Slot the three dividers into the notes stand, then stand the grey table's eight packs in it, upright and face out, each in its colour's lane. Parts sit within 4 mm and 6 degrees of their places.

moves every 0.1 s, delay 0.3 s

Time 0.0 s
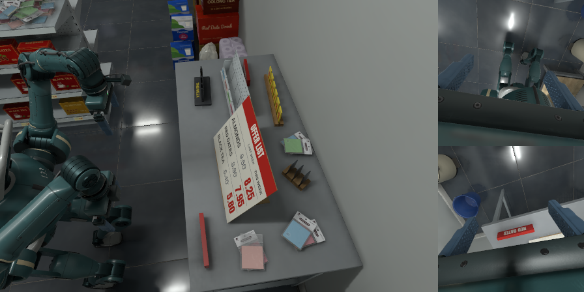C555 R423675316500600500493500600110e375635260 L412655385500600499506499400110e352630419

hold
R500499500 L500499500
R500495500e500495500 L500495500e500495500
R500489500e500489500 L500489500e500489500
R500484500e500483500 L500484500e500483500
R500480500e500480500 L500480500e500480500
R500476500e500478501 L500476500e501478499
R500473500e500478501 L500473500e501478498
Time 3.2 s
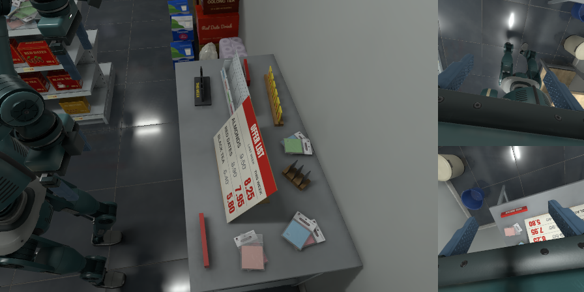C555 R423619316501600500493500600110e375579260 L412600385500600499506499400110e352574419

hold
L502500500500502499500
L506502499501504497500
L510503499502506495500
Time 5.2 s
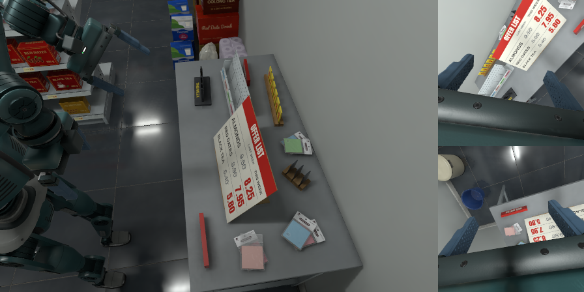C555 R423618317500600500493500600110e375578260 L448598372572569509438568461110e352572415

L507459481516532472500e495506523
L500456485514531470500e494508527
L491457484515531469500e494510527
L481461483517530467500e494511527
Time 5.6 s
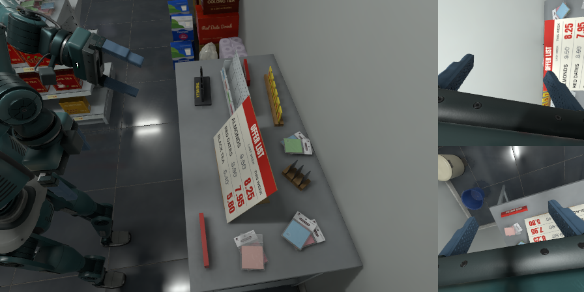C555 R423618316500600500493500600110e375578260 L456587356591536482470591529110e352573417

L472466483518529466500
L467477481522529464500
L464490480526529461500
L461506480529529461500
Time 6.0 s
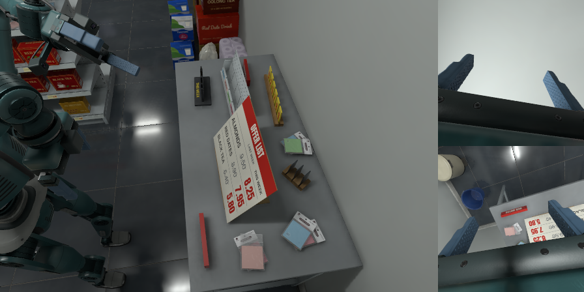C555 R423618317500600500493500600110e375578260 L452572350587507451521584549110e350576427

L457519484530529462500
L453532489530529462500
L453543497530530464500
L455553506530531467500e505515515
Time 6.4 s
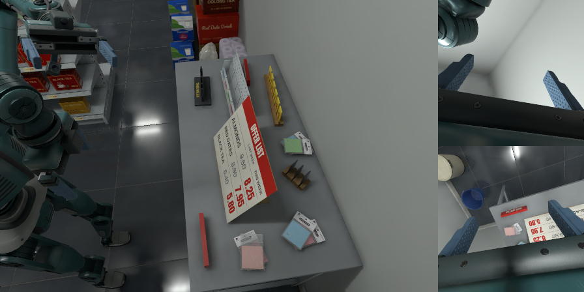C555 R423618317500600500493500600110e375578260 L435568341553492416582528549110e350581436

L458560515530531470500
L461565524529531472500
L468565531529529475500
L484563531528524479500
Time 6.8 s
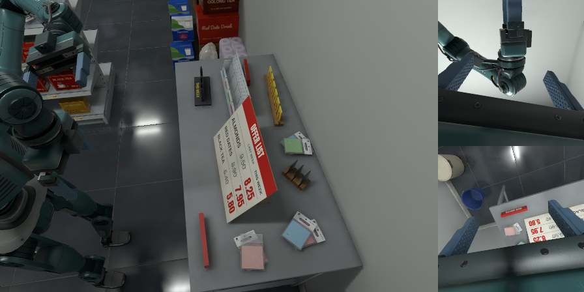C555 R423618317500600500494500600110e375578260 L417584341519511402595473515110e350586442

L500559528526519481500e511505500
L509554528525516482500e514505499
L510550531525515484500e512505499
L511544533524514486500e510504498
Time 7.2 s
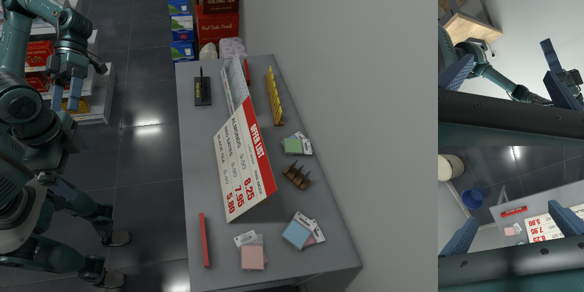C555 R423618317501600500493500600110e375578260 L405614353490553416571444457110e352591446

L511540534523514487500e510504498
L512534534521514489500e509503499
L513530534520513490500e508503499
L513525533519511491500e508504498
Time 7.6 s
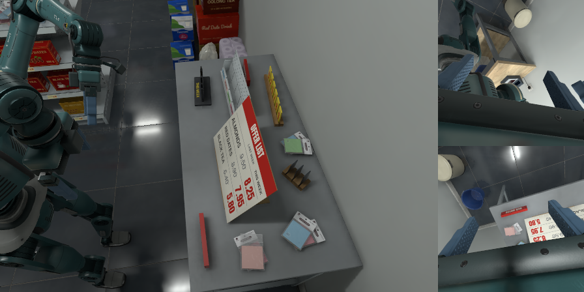C555 R423618317501600500494500600110e375578260 L409634366490580441546451426110e357594446

L512521530518510493500e507504498
L511517528517509494500e507503498
L510514526515508495500e506502499
L509511524513507496500e505502499
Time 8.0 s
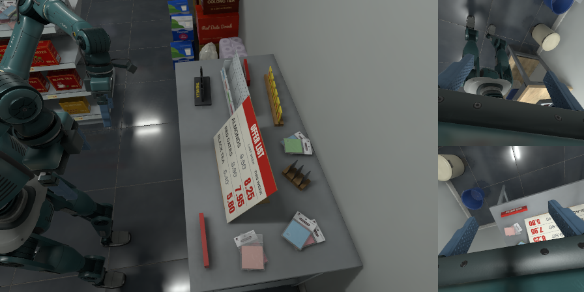C555 R423618317500600500494500600110e375578260 L414646380494594468525470408110e360595446

L508509521511506497500e504502499
L507507517510505497500e504502499
L506505513508504498500e503502499
L504503510506503498500e502501499
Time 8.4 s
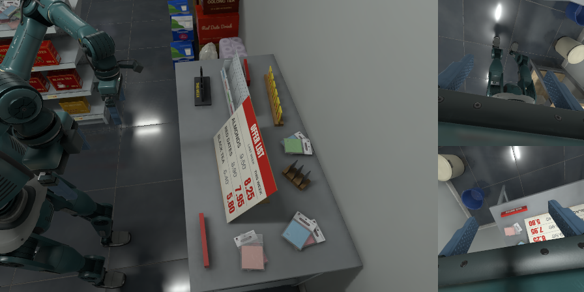C555 R423618317501600500493500600110e375578260 L418651390497599486514487402110e363597446

L503502507504502499500e501501500
L501501504
hold
hold
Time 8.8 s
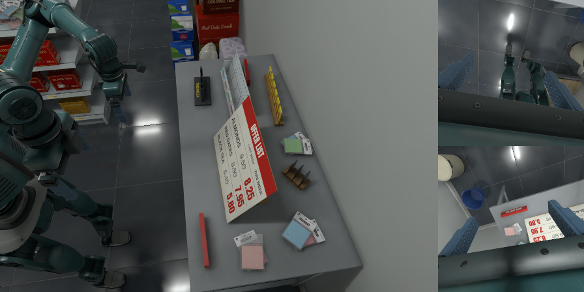C555 R423618316500600500494500600110e375578260 L421653396500600498508498400110e364598445

hold
B502501501
B505504503
L501500500 B510508507
B516513511
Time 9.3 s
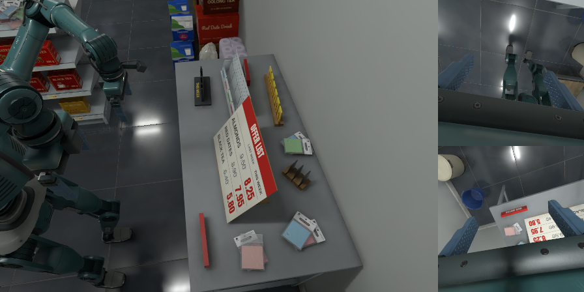C555 R423618317500600500493500600110e375578260 L421654397500600500507500400110e364598446

B522517514
B526520516
B530523519
B534527522
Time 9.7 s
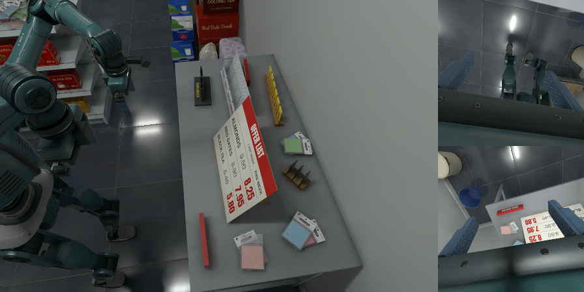C555 R427618323501600501491500600110e380578264 L424653403500600500509500400110e366598450

B538530525
B541533527
B544535529
B546537531
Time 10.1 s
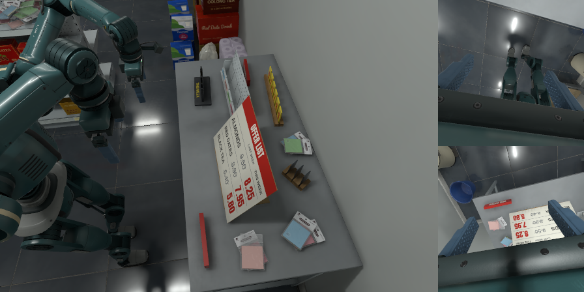C555 R440618340501600501485500599110e395578278 L432653420500600500515500401110e371598462

B548539532
B550541533
B551541534
B552542534
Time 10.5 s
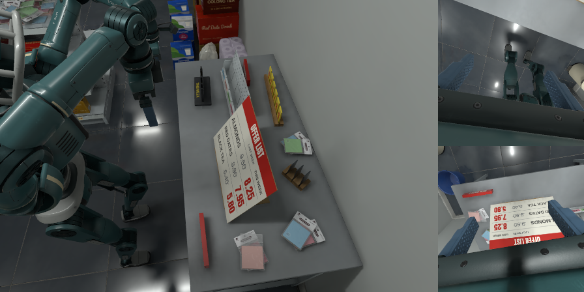C555 R457618367500600500477500597110e416578300 L442653446500600500524500403110e377598482

B552542534
B551541534
B550540533
B548539532
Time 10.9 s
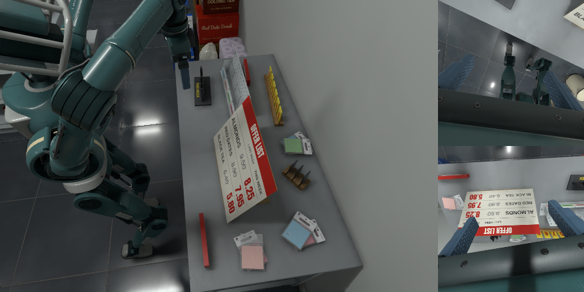C555 R473618400500600500467500595110e439578329 L450654477500600500533500406110e382598506

B547538531
B544535529
B541533527
B538530525
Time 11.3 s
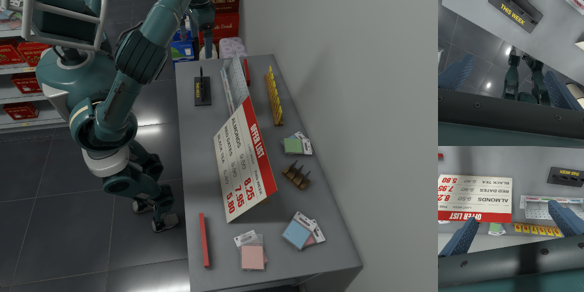C555 R486618433500600500458500591110e459578359 L455654507500600500542500409110e385598530

B535527523
B530524520
B526520517
B521516513
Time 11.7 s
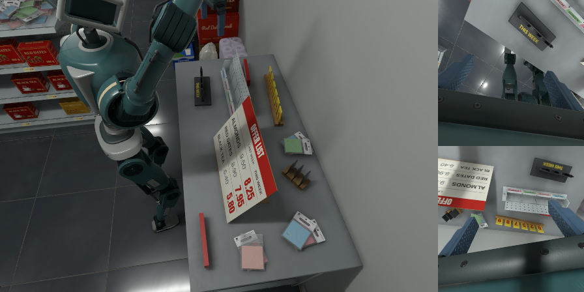C555 R493618460500600500452500587110e473578386 L457654532500600499549499413110e385598550

B516512510
B511509507
B506505504
hold
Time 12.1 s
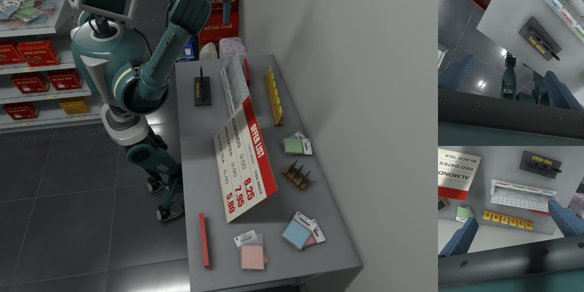C555 R497618476500600500448500585110e481578403 L458654546500600499553499415110e385598563

hold
hold
hold
hold
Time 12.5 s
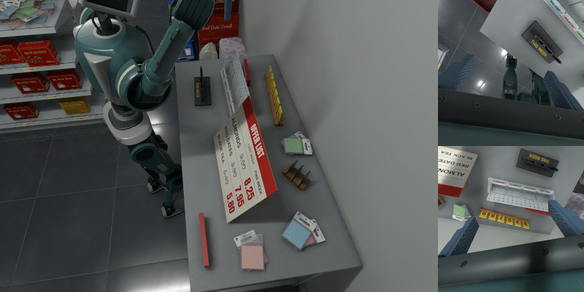C555 R497618481500600500447500585110e482578408 L457654551500600499554499416110e384598566

hold
hold
R503504495500504500460
R508509490501508501460e508506488
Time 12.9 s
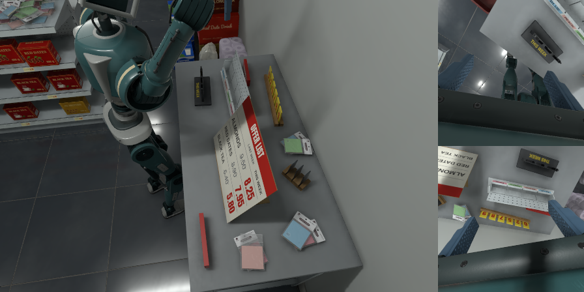C555 R497618481500600500447500585110e482578408 L457654550500600500554500416110e384598566

R514516482502515501460e515511478
R520522474502521502462e520517470
R526529467503527502500e522523462
R530533462503531502500e522529456
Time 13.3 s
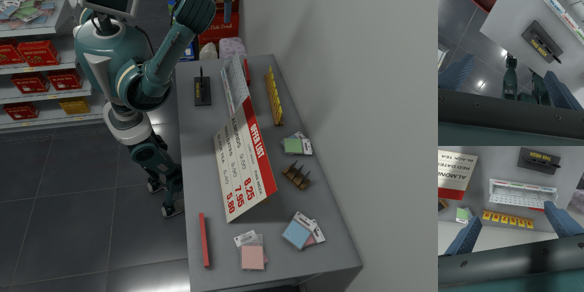C555 R499621478500600502454498589094e484579406 L457654551500600500554500416110e384598566

R531535460504534503500e520534455
R532535460504534503500e515535456
R531534461503533503500e512537460
R530533462503532502500e507536463
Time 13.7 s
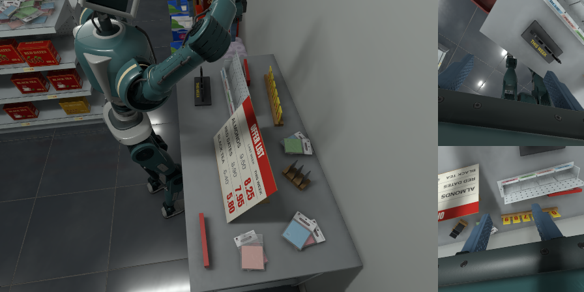C555 R509631466498600506486494599062e492588391 L457654550500600500554500416110e384598566

R530534462503532502500e504538464
R532534461503533503500e500537466
R533535460503533503500e498539468
R533535460503534502500e495537471
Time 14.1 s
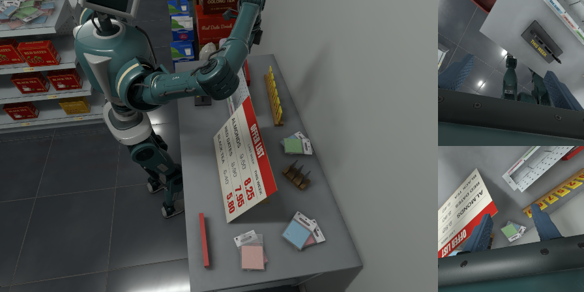C555 R524647447499599513540489591060e498604373 L457654550500600499554500416110e384598566

R531534461503533502500e494535475
R531532462503531502500e493530480
R532533462503532502500
R533535461503533502500
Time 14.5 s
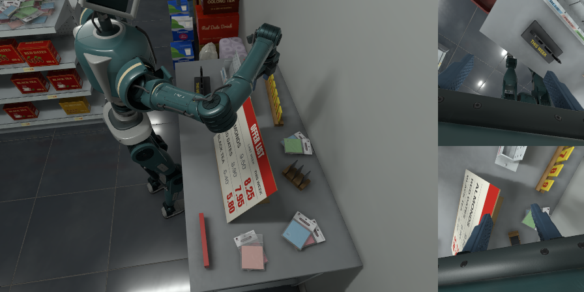C555 R538662431502598518578487561060e497620360 L458653550500600500554500416110e384598566

R533535459503534503500
R533535458504534503500
R532534460503533502500
R531533462503531502500
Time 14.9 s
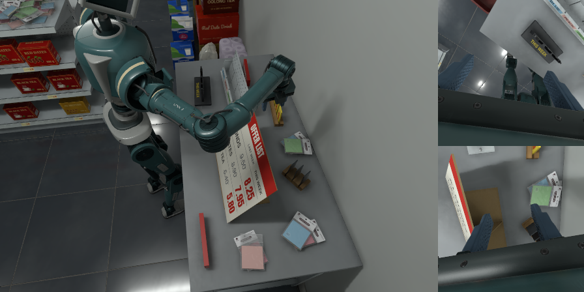C555 R549674416507598520596489524060e494631352 L457654550500600500554500416110e384598566

R531531463503530502500
R531531463503530502500
R529530465503529502500
R527528468502527501500
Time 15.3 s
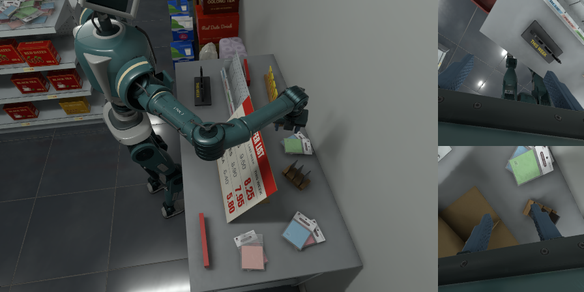C555 R564691397513597521595494471060e492637349 L457654550500600500554500416110e384598566

R523522473502522501500
R518518479502518501500e507506507
R513512486501513500500
R509509490500508500500
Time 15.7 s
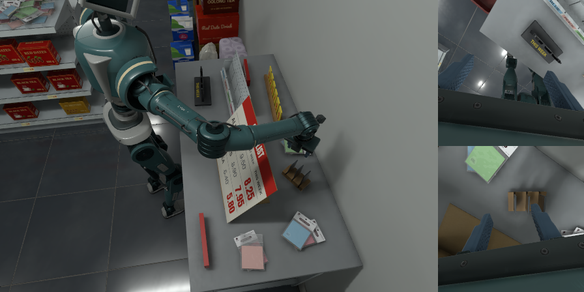C555 R575702384517597518579498438060e494638351 L457653550500600500554500416110e384598566

R505503496500504500500
hold
hold
R500502500500500500462
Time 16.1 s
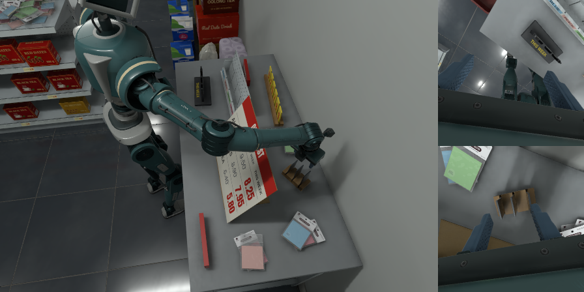C555 R581708377520597517565500424060e497639354 L458653550500600500554500416110e384598566

R500504500
R501508501
R501511501500499499500
R500514500
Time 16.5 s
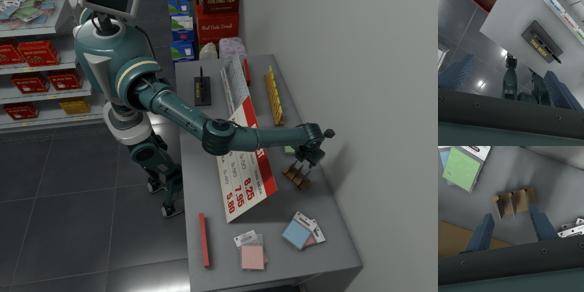C555 R581708377520597516563500423051e497640355 L457654550500600500554500416110e384598566

R500514500
R501514501
R501514501
R500517501
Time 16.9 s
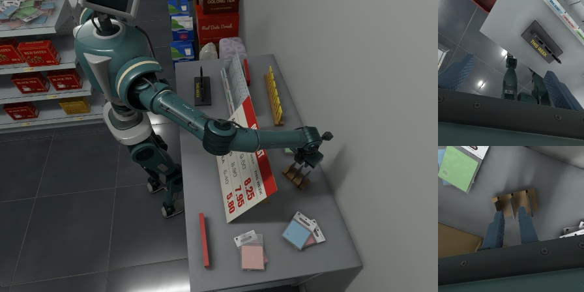C555 R581713377520597516564500423022e498640356 L457654550500600500554500416110e384598566

R500520500
R500521500
R501521500
R501516500
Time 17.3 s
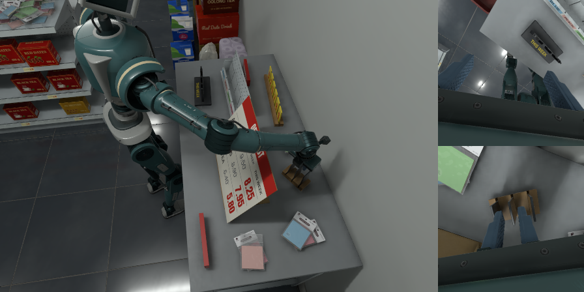C555 R581719377520597516564500423022e500642357 L457654550500600500554500416110e384598566

R500511500
hold
hold
hold
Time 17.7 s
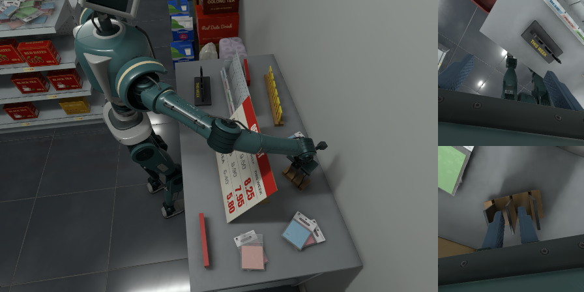C555 R581728377520597516564500423022e502645360 L458654550500600500554500416110e384598566

R500500500500500500478
hold
hold
hold
hold
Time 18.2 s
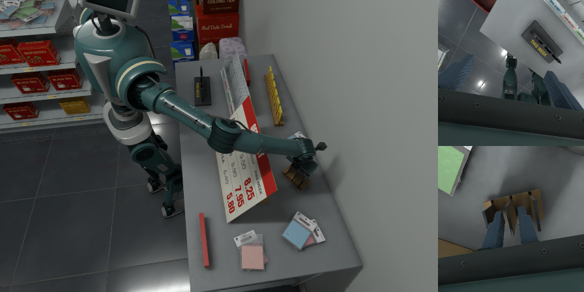C555 R581728377520597516564500423022e502645360 L457654550500600500554500416110e384598566

hold
hold
hold
hold
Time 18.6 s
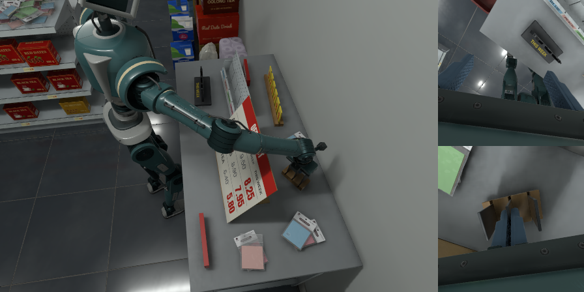C555 R581728377520597516564500423003e502645360 L457654550500600500554500416110e384598566

R500497500
R500493500
R500484500
R500476501
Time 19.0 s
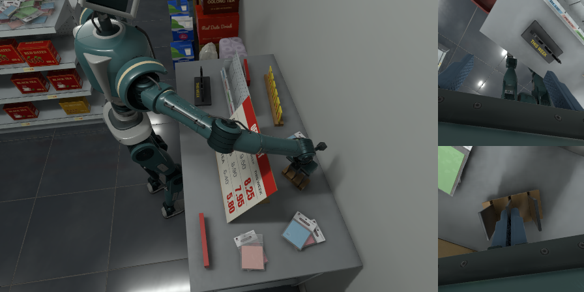C555 R581728377520597516564499423003e502645360 L457654550500600500554500416110e384598566

R498466503
R497460506
R492460514501501500500
R487465524501502499500
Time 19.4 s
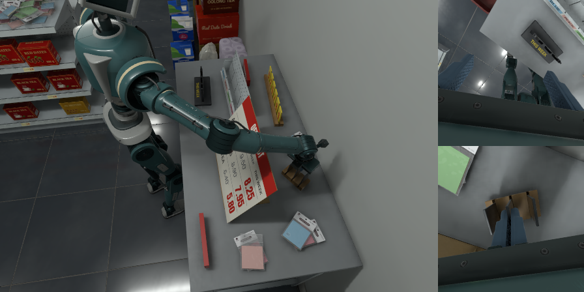C555 R581724377520596516564499423003e500643358 L458654550500600500554500416110e384598566

R480471537500503499500
R474474547500503499500
R470477553501503499500
R470479554501503499500
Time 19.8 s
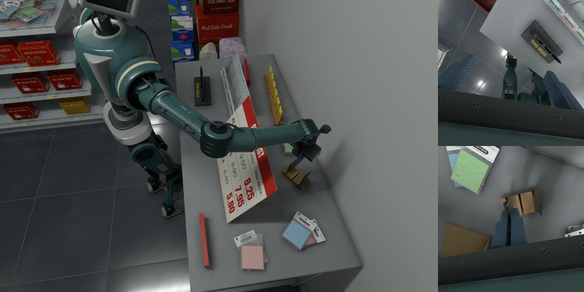C555 R578706383522596517563500422003e495640353 L457654550500600500554500416110e384598566

R469481554501503499500e503493504
R470482555502504498500e507489508
R470484555502504498500
R470485555501504498500
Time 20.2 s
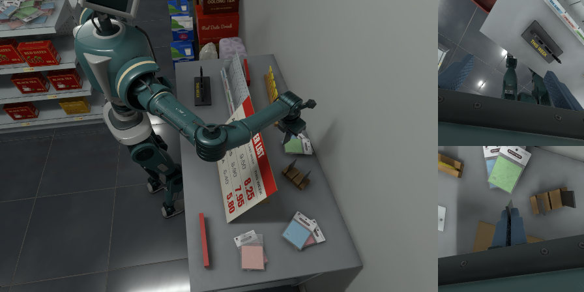C555 R567696404525596516559498419003e493639350 L457654550500600500554500416110e384598566

R470487553501504499500
R472489551501504499500
R471491551501504498500e518482529
R471492553501504497500e519479536
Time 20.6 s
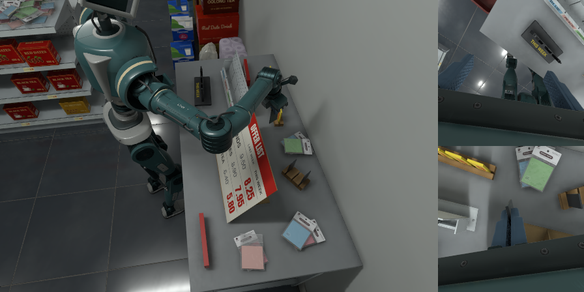C555 R554689427529594516555498416003e497635355 L457654550500600500554500416110e384598566

R470493555501505497500e520480543
R470495555502505498500e518480549
R470497555502505498500e516483553
R470499555502506497500e513486558
